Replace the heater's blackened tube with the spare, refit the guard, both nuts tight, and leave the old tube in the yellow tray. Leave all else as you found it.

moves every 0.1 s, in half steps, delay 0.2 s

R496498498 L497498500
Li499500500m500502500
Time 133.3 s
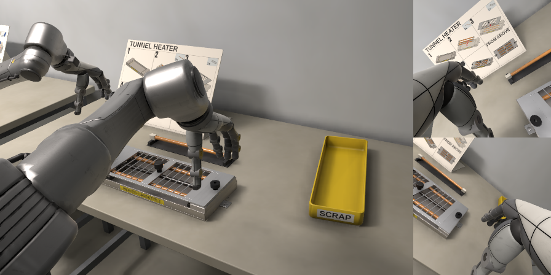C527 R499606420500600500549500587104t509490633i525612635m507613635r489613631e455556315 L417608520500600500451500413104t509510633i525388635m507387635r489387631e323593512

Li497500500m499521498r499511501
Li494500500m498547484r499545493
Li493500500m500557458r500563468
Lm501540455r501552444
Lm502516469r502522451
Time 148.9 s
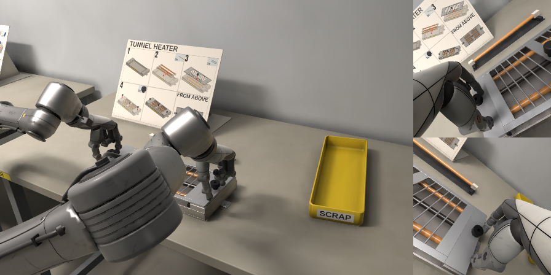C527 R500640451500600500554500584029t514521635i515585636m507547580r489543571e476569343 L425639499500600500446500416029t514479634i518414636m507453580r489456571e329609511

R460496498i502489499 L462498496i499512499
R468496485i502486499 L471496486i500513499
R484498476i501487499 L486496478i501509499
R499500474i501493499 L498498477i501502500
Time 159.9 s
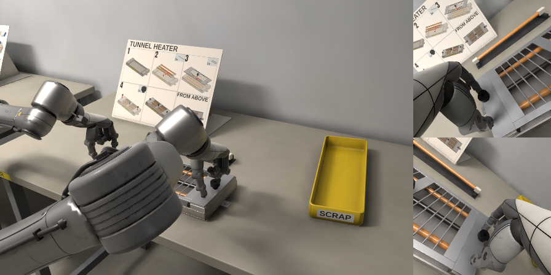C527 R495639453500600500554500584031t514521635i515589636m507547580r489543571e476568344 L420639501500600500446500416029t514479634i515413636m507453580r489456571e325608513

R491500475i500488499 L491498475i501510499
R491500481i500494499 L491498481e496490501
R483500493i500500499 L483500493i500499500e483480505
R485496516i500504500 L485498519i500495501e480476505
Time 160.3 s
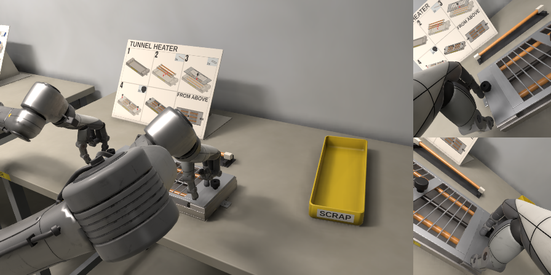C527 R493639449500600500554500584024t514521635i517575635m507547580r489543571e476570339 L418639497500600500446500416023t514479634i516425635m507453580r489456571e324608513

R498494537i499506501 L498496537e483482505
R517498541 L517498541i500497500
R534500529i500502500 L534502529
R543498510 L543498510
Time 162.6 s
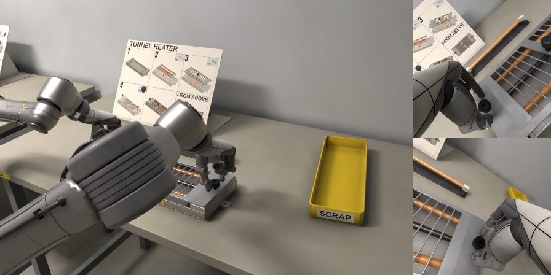C527 R501639457499600500578501562010t516532632i518570634m507547579r489544570e473563355 L426639505499600500418499442010t516468633i518430634m507453579r489456570e319607514

R497498500499592499500m500500501e470472599 L497496500497612497500t499504501i499497501
R496496498499590499500t500499500i500501500e488504589 L497496500497610497500t500501500
R496498498499574499500e510536569 L499496499499610499500i500501500
R499500499497554500500e521552548 L500498497499610499500
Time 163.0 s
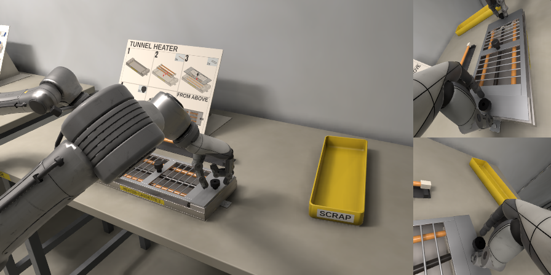C527 R501639457500600501600500495022t514524634i516578636m506547580r489543571e469559372 L426639505499600501403499525022t514476635i516422636m507453581r489456571e317608515

R500500497497530500500 L500496497497612500500
L499496496499612501500
L498496494499612501500
R496498498500500500500 L498498494499608501500
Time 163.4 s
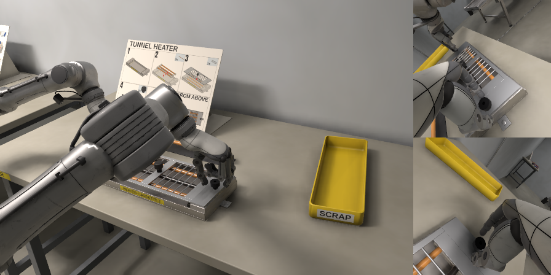C527 R502639457500600500595500470022t514524634i517577635m506547580r489543571e471565377 L426639506500600500441500581022t514476634i516423636m507453581r489456571e334609509

L498498494499590501500e612452421
Re504508507 L496498496501566501500e585448430
L494496500503538503500
hold
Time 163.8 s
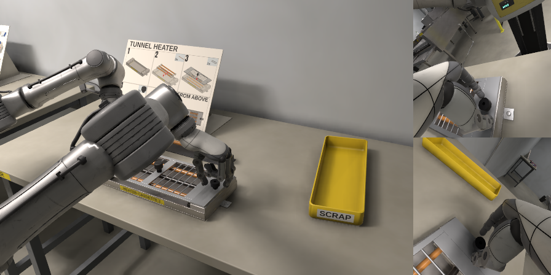C527 R502639457500600500595500470022t514524634i517577635m506547580r489543571e472565377 L427639505501600499505501600022t514476634i516423636m507453581r489456571e354601496

L495498497
hold
hold
hold
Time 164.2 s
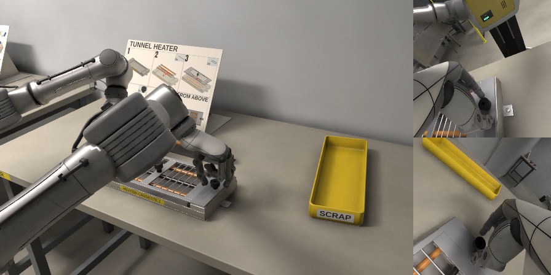C527 R501639457500600500595500470022t514524634i517577635m506547580r489543571e472566377 L426639505500600500516500599022t514476634i516423636m507453581r489456571e357599494

hold
L495498497
L493498495
hold
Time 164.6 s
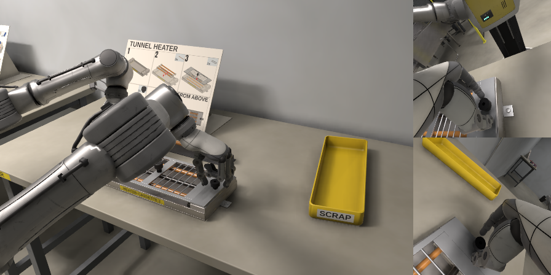C527 R501639457500600500595500470022t514524634i517577635m506547580r489543571e472566377 L426639505499600500516500599022t514476634i516423636m507453581r489456571e357599494

hold
hold
Rt501504500i500497500 L497498497t500497500i500505500
R496498498t501505500i500495500 Lt501495500i500507500e505490493
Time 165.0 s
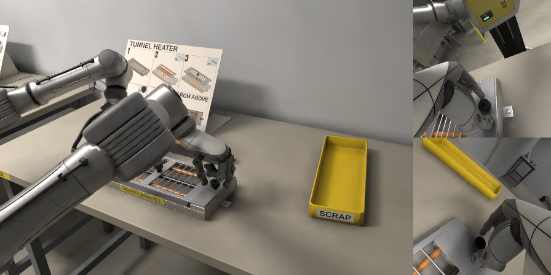C527 R501639457500600500595500470022t514524634i517577635m506547580r489543571e472566377 L426639505499600500516500599022t514476634i516423636m507453581r489456571e357599494

Rt501505500e501502507 L496498498500500497500i500507500
Rt501504500i500495500 Lt501496500i501507500e504486496
Rt500504500i499495500 Lt501496500i501507500
Rt501504500i500495500 Lt501496500i500502499
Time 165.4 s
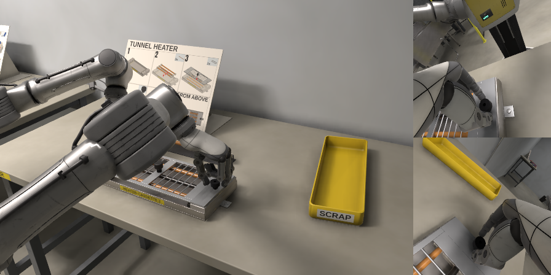C527 R501639457500600500595500470014t515530634i517572636m506547580r489543571e472566377 L426639505500600500516500599013t515471634i516430636m507453581r489456571e356598494

Rt500501500i500494500 Lt501496500i500502499
Ri500498500 Lt500497499i501509498m500500499
Rt501507498i501492497m500500498r500500499 Lt500492497i502516496m500500497r500500498
R497496500500498500500t501514496i502486495m500500496r500500497 L495498497500496500500t501486496i503522494m500500496r500500497
R497496500500484500500t502518495i503483494 L496498498500482500500t501484495i503522493m500500496r500500497
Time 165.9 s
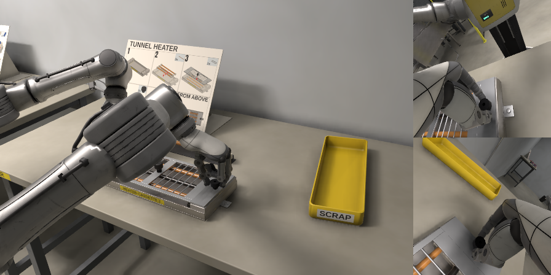C527 R501639457500600500595500470011t515531634i517569636m506547580r489543571e472566377 L426639505500600500516500599010t515468634i516431636m507453580r489456571e356597494

R497496500500464500500t501517495i502484495m500500497r500500497 L494498500500464500500t501483495i503520493m500500497r500500497
R496496498500442500500t501517495m500500497r500500497e507494451 L494498500500442500500t501483495m500500497r500500497
R496496498500426500500t501517495m500500497r500500497 L494498500500424500500t501483495m500500497r500500497
R496496498501416499500t502517495m500500497r500500497e508498428 L493496501499414499500t501483495m500500497r500499497
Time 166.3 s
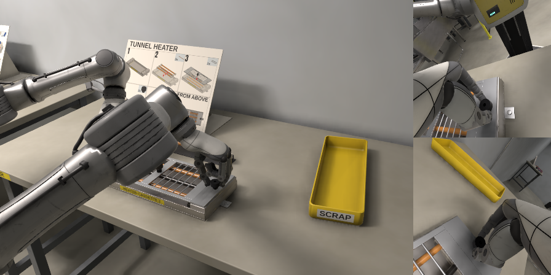C527 R501639457500600500599500486008t516532634i517567635m507547576r489543568e473565371 L427639504500600500499500600009t515469634i516434636m507453575r489456567e348598500

R497496497503414500500t501516495m500500497r500501497 L493498501499410499500t501483495m500500497r500499497
R497496497501414501500t502517495m500500497r500501497e505506434 L493498501500410497500t501483495m500500497r500499497
R499496499501414501500t501516495i503483494m500500497r500501497 L494496500500412497500t501483495m500500497
R496496498501414501500t501516495m500500497r500501498e503506455 L494496500499412496500t501483495m500499497r500499498
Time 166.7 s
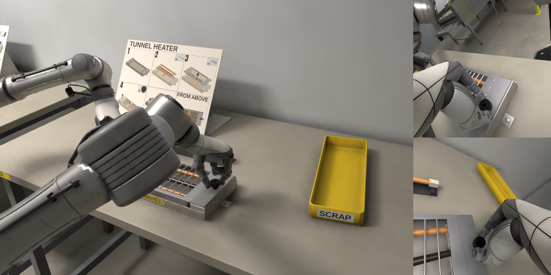C527 R501639457500600499587500550008t516533634i516568635m507547572r489544563e475566356 L427639505499600501437499578009t515469634i516434636m507453571r489455562e329597510

R497496497503414500500t501516495m500501497 L494498500497412497500t501483495
R497494497503414500500t501516495r500502499 L493496498500412497500t501483495r500499499
R499496499501414501500t501516495m500501499 L495496497500412497500t501483495
R499496499501416501500t501515495 L493496495500414497500t501484495
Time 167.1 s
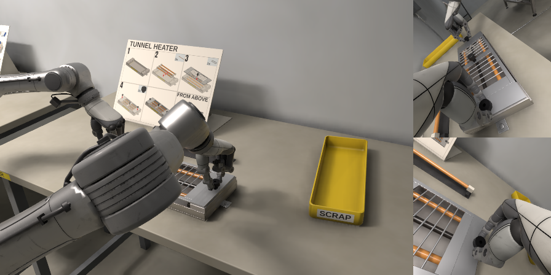C527 R501639457501600499549500587008t516533634i517568635m507548568r489545561e476568348 L427639505499600500406499534009t515468634i516433636m507452568r489454560e315588513

R497496497501418501500t501515495 L495498497500416497500t501484495
R497496497501416501500t501515495e509512546 L496498496501416499500t501484495
R496494498500414503500t501515496 L496496496500414500500t501484495
R496494501499414501500t501514496e507516580 L496496496500412500500t500484496
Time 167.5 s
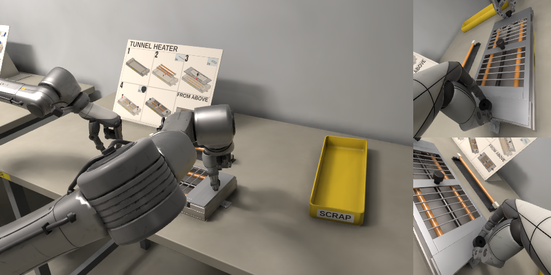C527 R502639457501600500485500599008t516534633i517569635m507548568r489547560e477571351 L426639505500600500405500467009t516468634i516433636m507452568r489454560e314581511

R496496498499416501500t501514496 L496496496501412499500t500485496
R496496498500428503500t501515496e490500594 L498496494501412499500t500484495
R496496498500446503500t501515496e485494586 L498496494501412501500t500484495
R497494500499470501500t501515495 L499496496501412501500t500484495
